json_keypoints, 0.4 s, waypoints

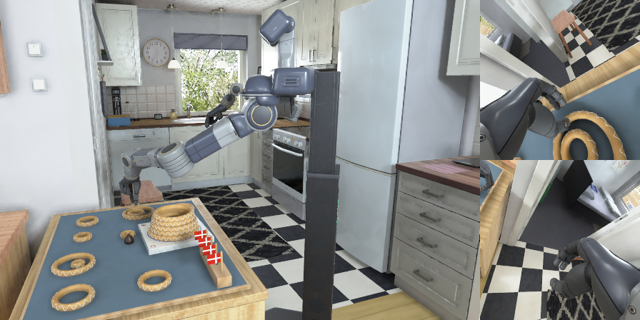R 458 -387 290, 1 0 -100, 98 20 1, 23, tips 15 28 124, 24 66 125, 6 65 125, -10 40 66, -22 39 59. L 645 84 52, 0 0 -100, -68 73 0, 23, tips 15 -28 124, 24 -66 125, 6 -65 125, -10 -40 66, -22 -39 60. Base. Camera -175 1310 547, 27 -94 -22, -96 -28 -1
{"right": {"points": [456.8, -386.8, 410.1, 436.5, -391.0, 290.0, 478.5, -382.2, 290.3], "thumb": [14.8, 27.7, 124.4], "index": [23.7, 65.9, 124.9], "middle": [6.4, 65.5, 125.0], "ring": [-9.7, 39.9, 65.7], "little": [-21.6, 38.7, 59.5]}, "left": {"points": [644.3, 83.0, 171.6, 630.0, 99.0, 51.6, 659.1, 68.0, 51.6], "thumb": [14.7, -28.0, 124.2], "index": [23.5, -65.7, 125.2], "middle": [6.4, -65.5, 124.8], "ring": [-10.1, -40.3, 66.1], "little": [-21.7, -39.0, 59.6]}, "base": [0.0, 0.0, 0.000]}

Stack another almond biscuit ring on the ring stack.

{"right": {"points": [456.7, -386.2, 410.4, 436.5, -390.5, 290.3, 478.4, -381.7, 290.5], "thumb": [14.7, 27.8, 124.4], "index": [23.6, 66.0, 124.9], "middle": [6.3, 65.5, 125.0], "ring": [-9.8, 40.1, 65.1], "little": [-21.4, 38.6, 59.5]}, "left": {"points": [644.4, 84.3, 146.5, 629.1, 99.9, 26.6, 658.2, 68.9, 26.5], "thumb": [14.8, -28.9, 124.2], "ring": [-10.2, -40.4, 65.5], "little": [-21.5, -38.9, 59.6]}, "base": [0.0, 0.1, 0.000]}
